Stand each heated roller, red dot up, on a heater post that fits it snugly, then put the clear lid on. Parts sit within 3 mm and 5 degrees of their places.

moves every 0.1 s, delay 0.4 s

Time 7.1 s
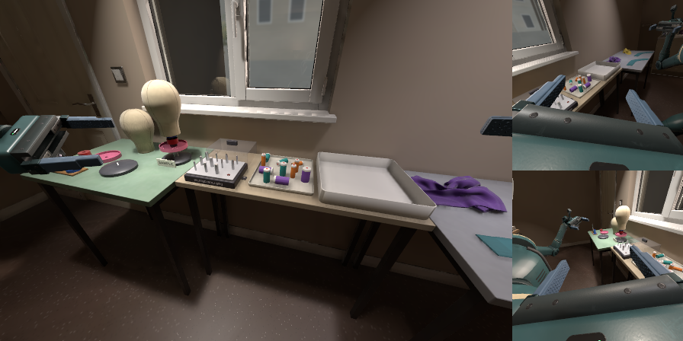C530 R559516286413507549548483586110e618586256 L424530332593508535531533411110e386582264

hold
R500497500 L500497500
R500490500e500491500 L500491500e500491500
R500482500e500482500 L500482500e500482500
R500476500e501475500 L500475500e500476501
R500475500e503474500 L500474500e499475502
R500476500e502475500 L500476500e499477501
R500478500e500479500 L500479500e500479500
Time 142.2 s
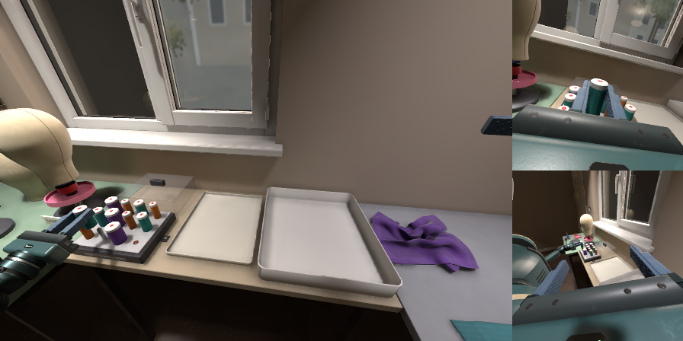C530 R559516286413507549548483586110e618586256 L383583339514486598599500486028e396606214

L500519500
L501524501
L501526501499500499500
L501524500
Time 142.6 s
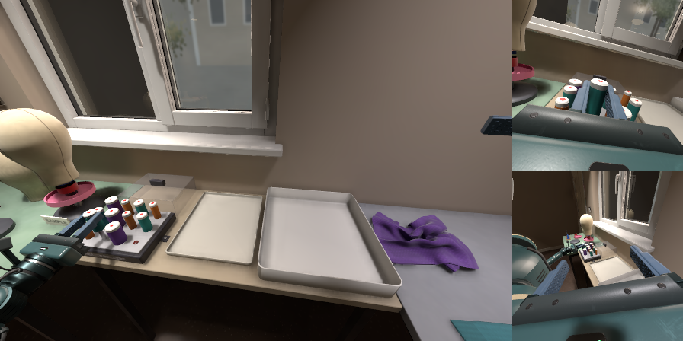C530 R559516286413507549548483586110e618586256 L383590341514486598599500486028e400610218

L501520500
L501514500
L501509500
L501507501
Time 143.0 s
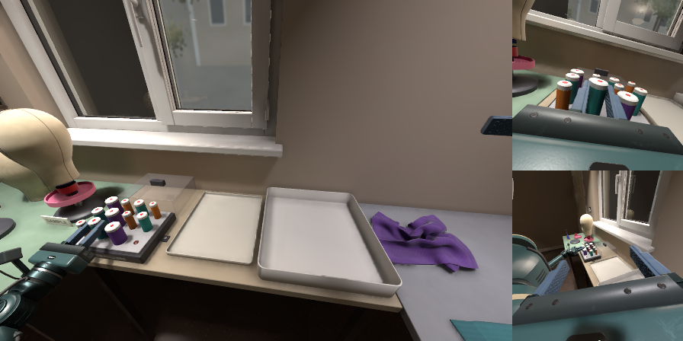C529 R559516286413507549548483586110e618586256 L383598341514486598599500486028e406613219

L501504501498500500510
L501503501498500500507
hold
hold
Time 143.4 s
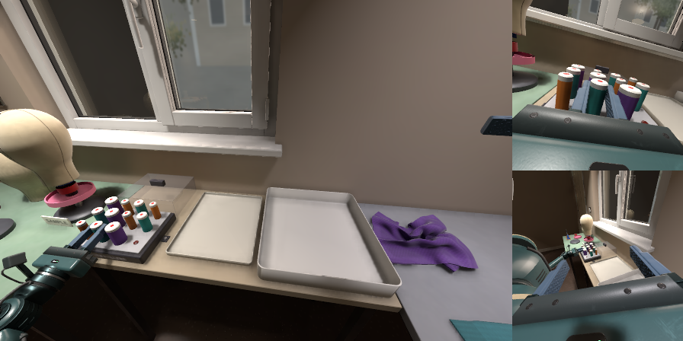C529 R559516286413507549548483586110e618586256 L383600341514485598599500486028e408615221

hold
hold
hold
hold
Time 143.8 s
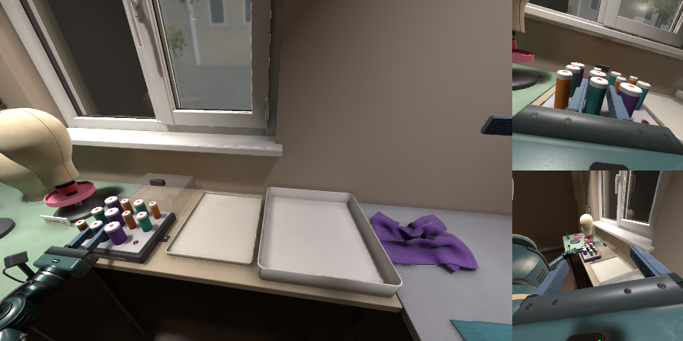C530 R559516286413507549548483586110e618586256 L383601341514487598599499486035e408614220

hold
L499500499
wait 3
L500495500
L500487500
L499472500
L499457500501500501500
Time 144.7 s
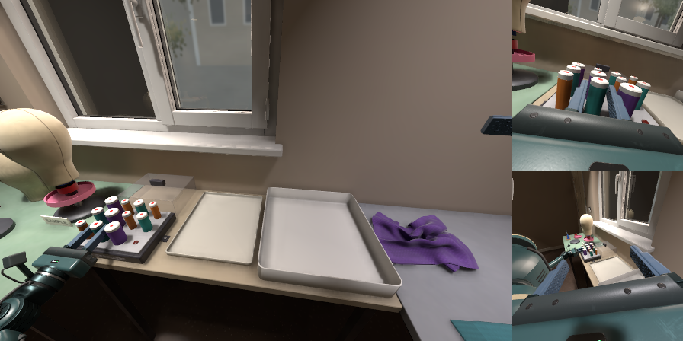C530 R559516286413507549548483586110e618586256 L383601341514487598599499486035e408614219

L500448500502499504500
L501446500503498508540
L500451499505497513540e473477498
L500460499506497517540e485486502
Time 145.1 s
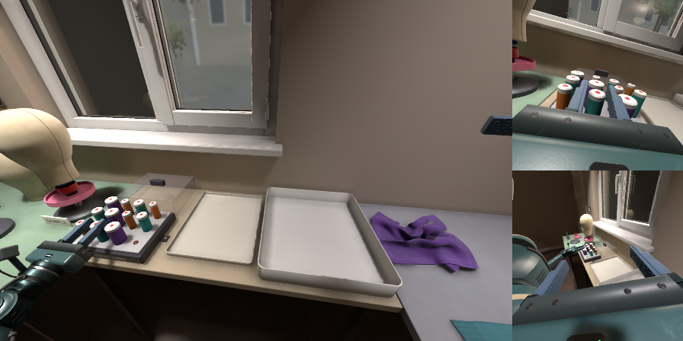C530 R559516286413507549548483586110e618586256 L383593341513487598599500486035e404612218

L500474500506497518540e499500507
L500486500506497518532e509510509
L500495500506498518500e516516511
L500498500506499518500
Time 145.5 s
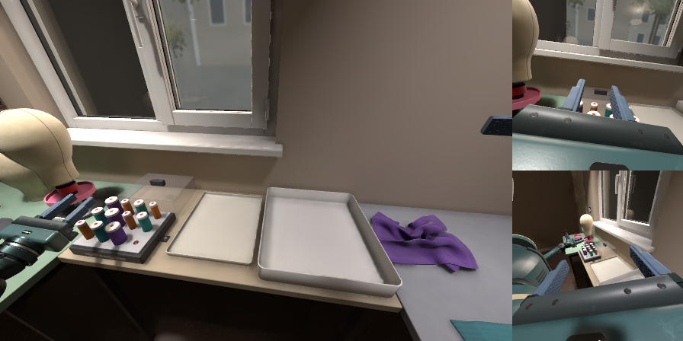C530 R559516286413507549548483586110e618586256 L383572341513484598598514490049e390602216

L501500501504499517500
L502501503503499515500
L504500510502500513500
L505500518500501512500
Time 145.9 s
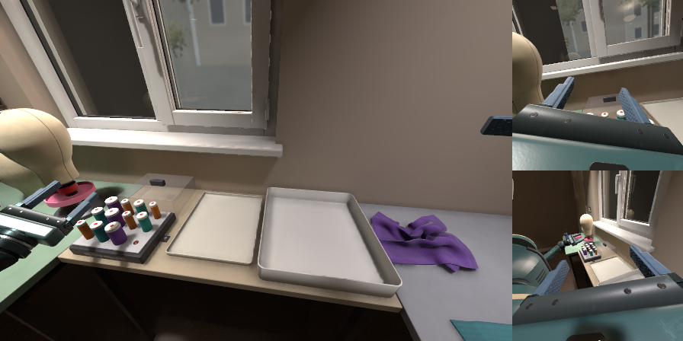C530 R559516286413507549548483586110e618586256 L383567341514478597592540495085e392604219

L507501524498501510500
L507501526497501508500
L508502528495500505500
L508501529493500503500
